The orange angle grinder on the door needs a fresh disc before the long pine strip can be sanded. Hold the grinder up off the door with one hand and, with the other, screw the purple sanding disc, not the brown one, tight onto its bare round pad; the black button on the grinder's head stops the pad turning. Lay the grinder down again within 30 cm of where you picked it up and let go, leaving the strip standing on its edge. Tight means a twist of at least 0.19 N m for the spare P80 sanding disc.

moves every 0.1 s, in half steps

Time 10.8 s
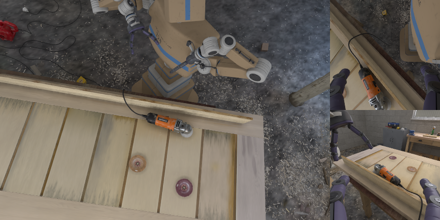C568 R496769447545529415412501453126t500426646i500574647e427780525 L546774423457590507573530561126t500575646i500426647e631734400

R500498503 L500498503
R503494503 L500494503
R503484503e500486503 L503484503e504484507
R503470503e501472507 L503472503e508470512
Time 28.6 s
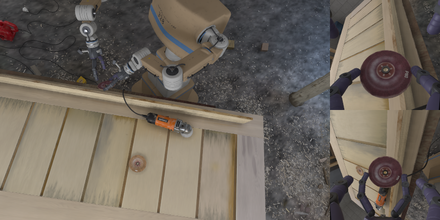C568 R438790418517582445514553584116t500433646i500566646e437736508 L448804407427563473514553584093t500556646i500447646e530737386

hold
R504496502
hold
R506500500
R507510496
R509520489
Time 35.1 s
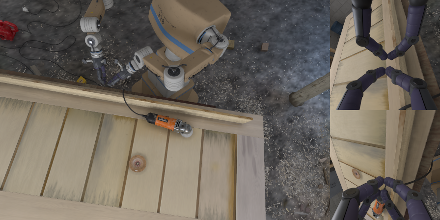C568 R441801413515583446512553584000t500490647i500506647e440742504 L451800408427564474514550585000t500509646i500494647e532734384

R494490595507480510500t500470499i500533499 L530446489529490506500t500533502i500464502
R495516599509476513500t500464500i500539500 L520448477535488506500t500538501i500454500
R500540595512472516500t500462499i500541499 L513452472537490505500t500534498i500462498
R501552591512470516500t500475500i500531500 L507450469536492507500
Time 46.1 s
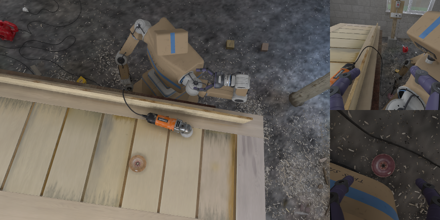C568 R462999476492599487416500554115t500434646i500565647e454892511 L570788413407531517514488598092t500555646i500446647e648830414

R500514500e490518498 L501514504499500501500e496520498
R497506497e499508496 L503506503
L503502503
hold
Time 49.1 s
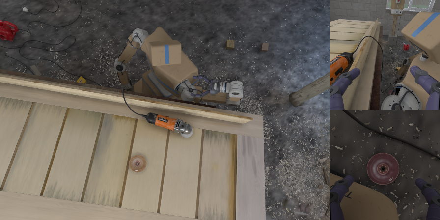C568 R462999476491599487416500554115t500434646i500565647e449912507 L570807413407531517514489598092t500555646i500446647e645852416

L502506490499486501500
L503508489497484503500e503500560
L505506493497488500500
hold
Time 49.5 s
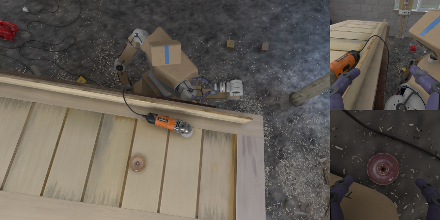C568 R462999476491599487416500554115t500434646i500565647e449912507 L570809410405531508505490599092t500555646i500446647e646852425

L501498499500498500500
hold
hold
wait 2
R500494500 L501494504
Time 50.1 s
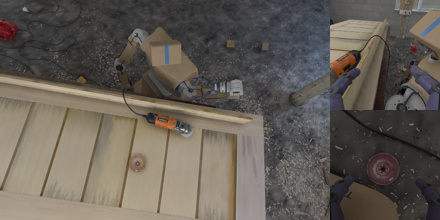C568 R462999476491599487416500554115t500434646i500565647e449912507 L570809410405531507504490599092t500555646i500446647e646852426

R499486499e501490501 L503488503e501490501
R496478498e506480500 L503480503e504480504
R497470500e510470499 L501470504499500501500e505470509
R500464500e511464501 L501464504e507462510
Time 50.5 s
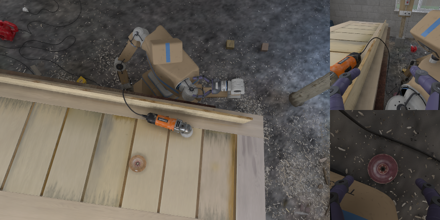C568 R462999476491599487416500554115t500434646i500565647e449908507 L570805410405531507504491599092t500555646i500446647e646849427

R499454499499500501500e510456502 L501454504e507452510
R500448500e504452502 L501448504e508446506
R500444500e499448501 L501444504e507442502
R499450501e504452502 L501450504e507450505
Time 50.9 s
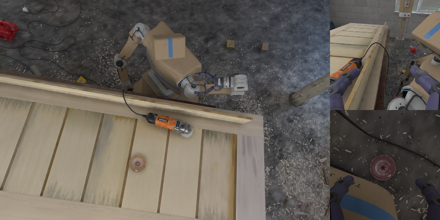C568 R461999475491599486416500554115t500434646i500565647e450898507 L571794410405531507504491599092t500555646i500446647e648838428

R499452501e508454500 L500452503e508452506
R501456501e511456501 L500454503e507452507
R501460501e513460502 L500458503e507456507
R500456500e511458501 L500458503e507454507
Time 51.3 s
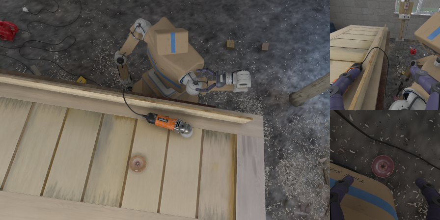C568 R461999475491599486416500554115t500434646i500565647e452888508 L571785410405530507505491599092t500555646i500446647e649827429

R500454500e508456500 L500456503e505454506
R501456501e510456502 L500454503e505454506
R501456501e510458502 L501454504e507452505
R501456501e510456502 L501454504e505454506
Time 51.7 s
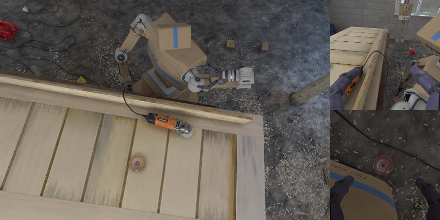C568 R461996475491599486416500554115t500434646i500565647e453879508 L571776411405530507504491599092t500555646i500446647e651818430

R501458501e511458501 L500458503e505454506
R501456501e508458500 L500456503e505454506
R499454501e507456502 L500454503e505452506
R500458503e510458502 L500456503e505454506
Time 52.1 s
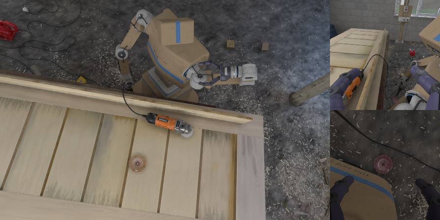C568 R461989475491599486416500554115t500434646i500565647e455870508 L571768410405530507504491599092t500555646i500446647e652808431

R501456501e510458502 L500456503e506454503
R501458501e511458501 L500456503e504454504
R501458501e510460502 L500456503e504454504
R500454500e507458502 L500454503e504452504
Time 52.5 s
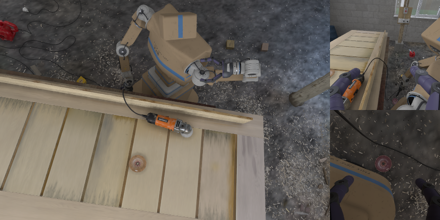C568 R461979475491599486416500554115t500434646i500565647e457861509 L571758410405530507504491599092t500555646i500446647e653798432

R500454500e508456500 L500454503e506452503
R501456501e508458500 L500456503e506454503
R501458501e510460502 L500458503e504454504
R501458501e510460502 L500456503e504454504
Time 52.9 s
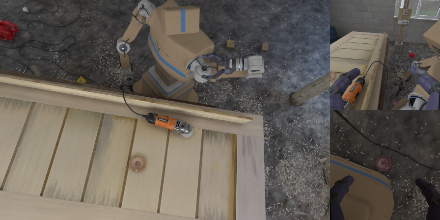C568 R461971475491599486416500554115t500434646i500565647e459852509 L571750410405531507504491599092t500555646i500446647e654788432

R501458501e508458500 L500456503500500500500e504454502
R500454503e506456500 L500454503e503452500
R503456503501500499500e508458500 L500456503e504454502
R503460503e514462501 L500460503e504456504
